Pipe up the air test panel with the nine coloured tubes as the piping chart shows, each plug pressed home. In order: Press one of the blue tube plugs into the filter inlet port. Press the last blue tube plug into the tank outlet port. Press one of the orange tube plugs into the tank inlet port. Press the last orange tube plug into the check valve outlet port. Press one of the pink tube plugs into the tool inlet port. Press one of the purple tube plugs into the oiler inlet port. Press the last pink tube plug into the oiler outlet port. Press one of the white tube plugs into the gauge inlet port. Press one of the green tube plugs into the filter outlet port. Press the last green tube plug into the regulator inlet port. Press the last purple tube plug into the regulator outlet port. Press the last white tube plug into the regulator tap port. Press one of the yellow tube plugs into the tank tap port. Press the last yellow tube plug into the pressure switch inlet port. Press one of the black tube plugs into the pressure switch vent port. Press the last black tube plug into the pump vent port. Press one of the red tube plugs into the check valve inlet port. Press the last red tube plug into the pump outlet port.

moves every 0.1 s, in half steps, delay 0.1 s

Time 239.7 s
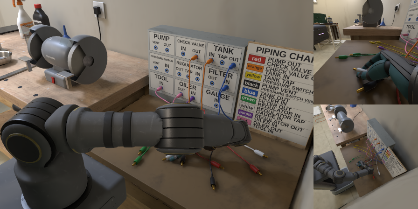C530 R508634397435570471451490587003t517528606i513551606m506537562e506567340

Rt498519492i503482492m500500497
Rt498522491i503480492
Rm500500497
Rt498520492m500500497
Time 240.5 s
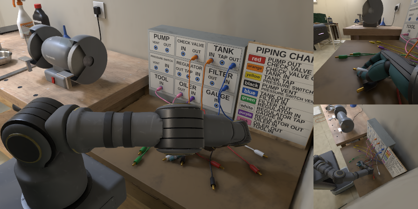C530 R508634397435570471451490587001t517530605i513550605m506537556e506567340

R501496502
R499488506i503481492m500500498
R496476512e498492494
R490468521t500514495i499486494m500501498
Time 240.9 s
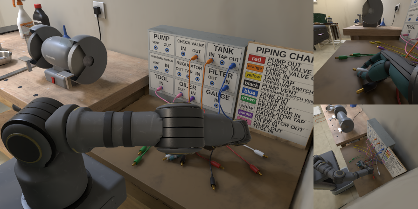C530 R508633398435570471451490587001t516530605i514550605m506537553e506566340

R484466534t501509497i501491497
R478466544
R475468554t500509497
R474468557
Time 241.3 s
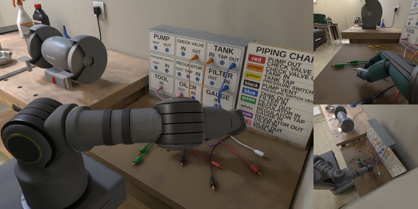C530 R504627404435570471451491587003t517529605i513551605m506538552e506563342

R474468557
R477466557497504499500
R488460555493514497500
R502454551490526495500
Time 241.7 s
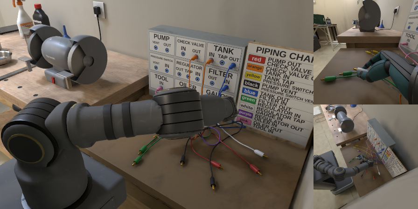C530 R500622414435570472453492588003t517529605i513550605m506538552e506560346

R522444543483542492500
R540436536476558489500
R550434530471570492500
R550436527472576494500
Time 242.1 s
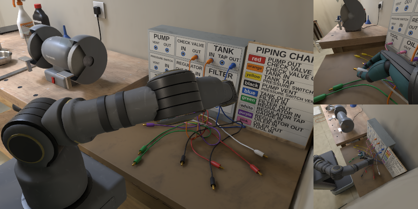C530 R505611421432571482481506598003t517529605i513550605m506538552e503549344

R546444521476580499500t500511496i502489496
R541450517480582498500t500513495i502487495
R534458512484584501500t500515494i502485494
R527466509489584502500t500517493i503483493
